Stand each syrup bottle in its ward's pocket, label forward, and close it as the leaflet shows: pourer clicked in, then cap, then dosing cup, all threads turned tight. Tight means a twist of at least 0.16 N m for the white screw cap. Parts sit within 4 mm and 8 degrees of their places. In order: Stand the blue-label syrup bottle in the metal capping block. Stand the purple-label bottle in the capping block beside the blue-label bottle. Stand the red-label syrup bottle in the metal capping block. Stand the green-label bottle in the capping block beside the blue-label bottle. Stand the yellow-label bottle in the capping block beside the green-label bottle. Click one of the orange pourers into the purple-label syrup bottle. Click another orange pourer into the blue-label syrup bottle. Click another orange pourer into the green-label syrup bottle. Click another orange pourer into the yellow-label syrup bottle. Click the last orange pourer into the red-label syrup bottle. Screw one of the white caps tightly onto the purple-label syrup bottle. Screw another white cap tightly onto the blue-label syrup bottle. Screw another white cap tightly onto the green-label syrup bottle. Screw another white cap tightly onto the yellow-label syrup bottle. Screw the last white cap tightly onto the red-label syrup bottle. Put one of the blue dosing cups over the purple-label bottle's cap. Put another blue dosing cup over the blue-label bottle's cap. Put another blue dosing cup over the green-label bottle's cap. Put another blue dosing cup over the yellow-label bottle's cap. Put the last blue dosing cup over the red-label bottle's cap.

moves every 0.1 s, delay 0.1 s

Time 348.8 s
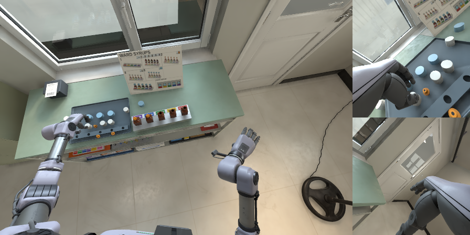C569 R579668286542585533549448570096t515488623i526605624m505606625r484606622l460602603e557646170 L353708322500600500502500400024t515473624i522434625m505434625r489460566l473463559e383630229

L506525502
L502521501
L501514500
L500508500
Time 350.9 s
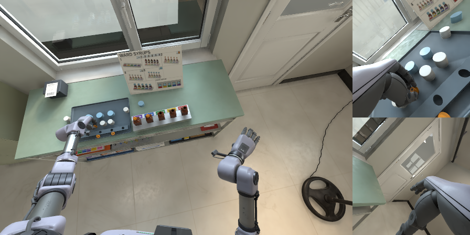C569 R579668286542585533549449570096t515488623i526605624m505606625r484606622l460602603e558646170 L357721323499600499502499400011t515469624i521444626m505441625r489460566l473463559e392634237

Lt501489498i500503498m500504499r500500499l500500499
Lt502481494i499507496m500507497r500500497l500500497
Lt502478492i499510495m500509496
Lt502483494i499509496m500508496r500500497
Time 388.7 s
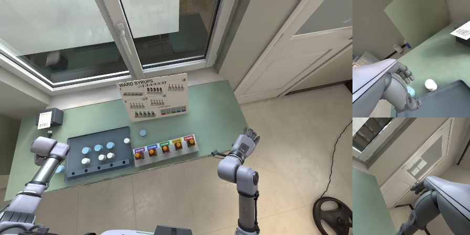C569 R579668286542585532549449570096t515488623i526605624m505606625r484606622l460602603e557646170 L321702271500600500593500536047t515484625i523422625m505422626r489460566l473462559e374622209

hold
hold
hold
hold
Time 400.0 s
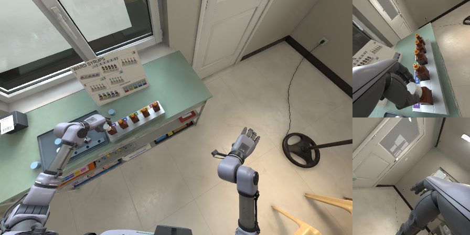C569 R579668286542585533549449570096t515488623i526605624m505606625r484606622l460602603e558646170 L392694311499600500438499422026t516474624i522433625m505433625r488457556l472460551e379627215

L500501500500552499500
L500501500499552499500
L500501500499551499500
L501501500499552500500
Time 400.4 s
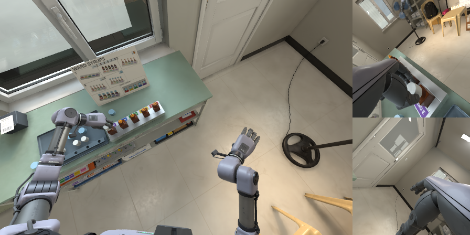C569 R579668286542585533549448570096t515488623i526605624m505606625r484606622l460602603e557646170 L392694311499600501401499485026t516474624i522433625m505433625r488457556l472460551e384629234

L501501500498549500500
L501501500498531500500
hold
hold
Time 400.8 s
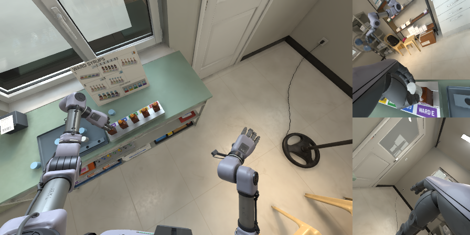C569 R579667286542585533549448570096t515488623i526605624m505606625r484606622l460602603e557646170 L392694312501600501411500546026t516474624i522433625m505433625r488457556l472460551e397630252

L501501500499501500500
hold
hold
L501501500500498500500t500485496m500507498
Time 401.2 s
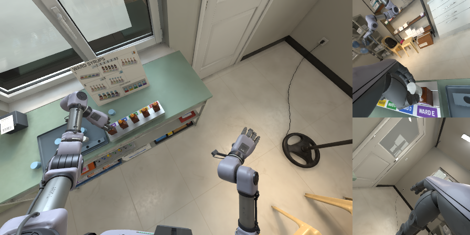C569 R579668286542585533549449570096t515488623i526605624m505606625r484606622l460602603e558646170 L392694312500600500412500548026t516474624i522433625m505433625r488457556l472460551e398630253

L500501501500496500500t500493498i500503499m500503499
L500501500500496500500t500501500i500499500m500500499
L500501500500494500500m500499500
L501501500500484500500i500499500
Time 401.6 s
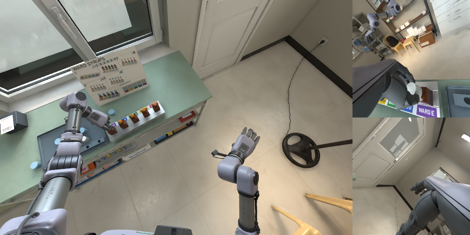C569 R579668286542585533549449570096t515488623i526605624m505606625r484606622l460602603e558646170 L392694312500600500410500545028t515475624i522433625m505432625r488457556l472460551e397630252

L500501500500471500500t500501500i500499500m500499500
L500501499500459500500t500501500i500498500m500498500
L500500499500450500500t500505500i500495500m500496500r500501502l500501501
L500499499500446499500i501495500r500501505l500501504
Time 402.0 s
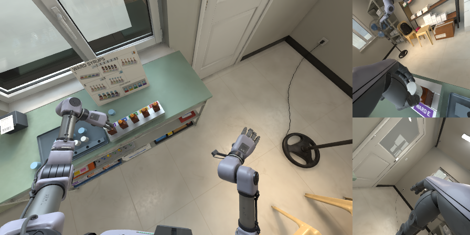C569 R579668286542585533549449570096t515488623i526605624m505606625r484606622l460602603e558646170 L392695312499600500400499508031t515477625i522431625m505430625r488457556l472460551e389630242

L501499499501446499500t500503500r500503506l501503506
L501500500501447499500i500499500r500502507l501502506
L501501500501449500500t500499500r500501505
L502500500501449500500i500501500r500500504l500500502
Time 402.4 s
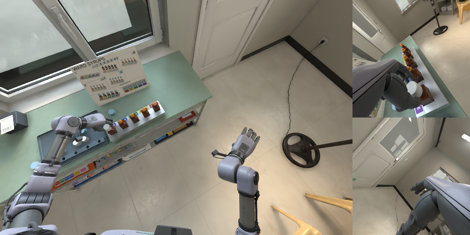C569 R579668286542585533549449570096t515488623i526605624m505606625r484606622l460602603e558646170 L392695311499600498424498435039t515480625i523426625m505427625r489460562l473462557e379627220

L503499500502449500500
L502499501502448500500l500500501
L501500501501448500500
L500500501501446501500
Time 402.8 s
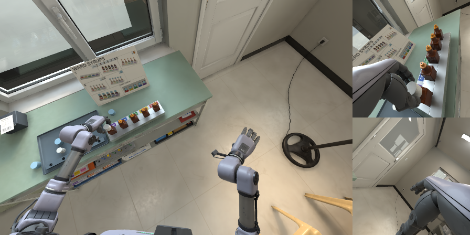C569 R579668286542585533549449570096t515488623i526605624m505606625r484606622l460602603e558646170 L392695312501600499487499401038t515480625i523427625m505427625r489460566l473462559e386634208

L500500501501447502500
L500500502500445502500
L500500502500446501500
L500499502500445501500
